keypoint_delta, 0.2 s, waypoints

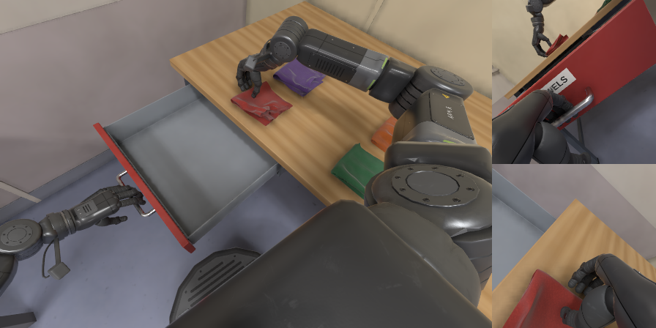R 41 464 538, 3 100 -4, -67 5 74, 30, tips 15 25 124, 21 70 125, 4 69 125, -13 70 122, -27 72 109. L -289 610 185, 31 91 28, -67 42 -61, 56, tips 15 -11 124, 22 -83 126, 4 -82 125, -13 -83 122, -27 -85 109. Base. Head -34 54. Camera 1282, 6 87 50, 100 -7 0

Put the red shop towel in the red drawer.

R500503499498501504504500498t500500500i500500500m500500500r500501500l500500500 L499501500504497502498501497t500500500i500500500m500500500r500501500l499503500 B500500500
